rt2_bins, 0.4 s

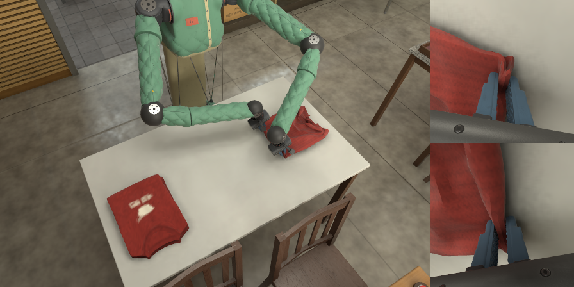R 679 118 19, -1 35 -94, 2 -94 -35, 12. L 868 123 20, -1 34 -94, 3 -94 -34, 12. Base. Camera 1572 -616 1430, -53 26 -81, 46 89 -1

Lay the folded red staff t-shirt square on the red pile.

0 128 128 129 128 128 128 242 128 128 129 128 128 128 241 128 128 128
